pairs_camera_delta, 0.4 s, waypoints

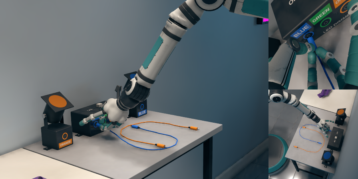R -124 136 1592, -54 53 65, 51 82 -25, 6, tips 0 -8 143, 90 -29 145, 9 9 145, -9 8 145, -89 -29 145. Base. Camera 1399, -3 -97 -23

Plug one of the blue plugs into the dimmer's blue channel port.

position x=-4 y=-7 z=+4 rotation rx=+0.1 ry=+0.0 rz=+0.2 grip=-6 thumb thumb_x=+0 thumb_y=-2 thumb_z=+1 index index_x=+9 index_y=-2 index_z=-5 middle middle_x=-3 middle_y=+0 middle_z=-1 ring ring_x=+3 ring_y=+0 ring_z=-1 little little_x=-8 little_y=-3 little_z=-5 | base forward=+0 left=+0 turn_left=+0.0
